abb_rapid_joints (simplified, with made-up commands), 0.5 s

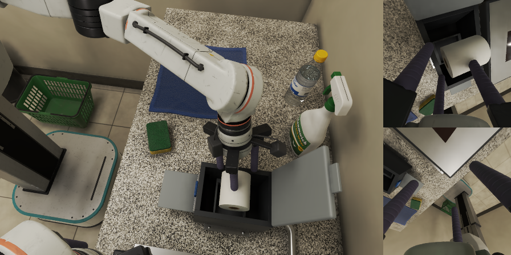R joints 157 15 -4 93 145 74 156, 608 -369 200, 0 0 -100, 0 -100 0, 116. L joints 91 -9 102 28 -66 -90 60, 816 -132 97, 20 -32 -93, -7 -95 31, 76. Torso joints 761. Camera 733 -330 677, -6 46 -88, 99 15 1
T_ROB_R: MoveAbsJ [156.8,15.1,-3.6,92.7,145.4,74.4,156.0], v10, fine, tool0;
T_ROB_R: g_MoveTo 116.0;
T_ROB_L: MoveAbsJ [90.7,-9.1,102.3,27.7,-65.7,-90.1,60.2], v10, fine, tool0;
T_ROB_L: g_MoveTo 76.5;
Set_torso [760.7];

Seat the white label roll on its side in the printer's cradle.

T_ROB_R: MoveAbsJ [156.9,15.2,-3.6,92.7,145.4,74.5,156.0], v10, fine, tool0;
T_ROB_L: MoveAbsJ [85.3,-8.5,100.8,28.4,-69.6,-83.3,56.7], v150, fine, tool0;
T_ROB_L: g_MoveTo 62.7;
Set_torso [759.9];
